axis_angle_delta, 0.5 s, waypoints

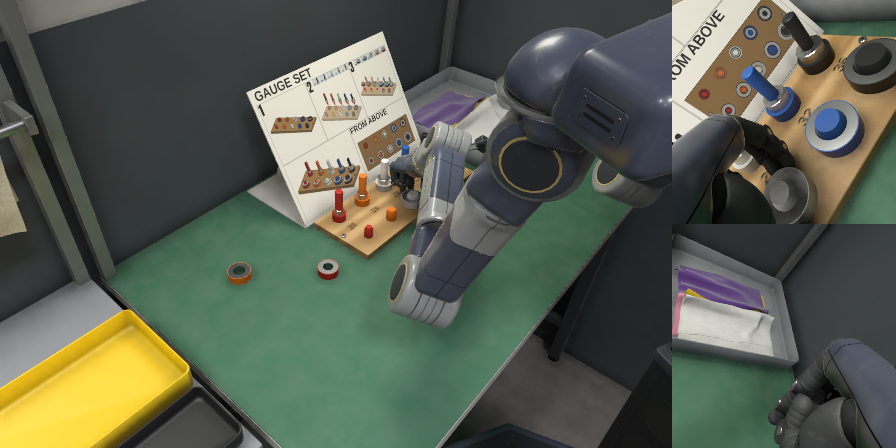R 450 -299 1091, 9 0 -100, 100 -4 9, 0, tips 21 44 80, 17 48 124, 6 43 74, -10 40 66, -22 39 60. L 514 107 872, 2 0 -100, -100 0 -2, 49, tips 16 -15 124, 24 -78 125, 6 -80 125, -10 -43 56, -22 -42 51. Base. Camera -311 602 1602, 71 -27 -65, -36 -93 0

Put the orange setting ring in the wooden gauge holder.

right position: 0.0 0.0 0.0; thumb: 0.0 0.0 0.1; index: 0.0 0.0 0.0; middle: 0.0 0.0 0.0; ring: 0.0 0.0 0.0; little: -0.1 0.0 0.1
left position: 0.0 0.0 0.0; gripper: 6.2; thumb: -0.1 0.6 0.0; index: 0.0 -0.7 0.0; middle: 0.0 -0.6 0.0; ring: 0.0 0.2 0.9; little: 0.1 0.2 0.7
base: 0.0 0.0 0.0
